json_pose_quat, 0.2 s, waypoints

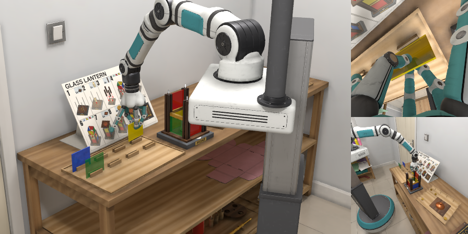R 522 -428 85, -8 4 -100, -90 42 9, 0, tips 0 -6 145, 104 -34 137, 6 7 147, -5 7 147, -104 -34 137. Base. Camera -107 1508 988, 21 -90 -39, -97 -24 1
{"arm": {"position": [0.522, -0.428, 0.085], "rotation": [0.023, 0.537, -0.843, -0.037], "gripper": 0.000, "thumb": [0.000, -0.006, 0.145], "index": [0.104, -0.034, 0.137], "middle": [0.006, 0.007, 0.147], "ring": [-0.005, 0.007, 0.147], "little": [-0.104, -0.034, 0.137]}, "base": [0.000, 0.000, 0.000]}

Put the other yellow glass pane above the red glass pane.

{"arm": {"position": [0.520, -0.428, 0.112], "rotation": [0.024, 0.553, -0.832, -0.038], "gripper": 0.030, "thumb": [0.000, 0.024, 0.120], "index": [0.100, -0.032, 0.140], "middle": [-0.013, -0.018, 0.121], "ring": [0.015, -0.020, 0.121], "little": [-0.100, -0.032, 0.140]}}
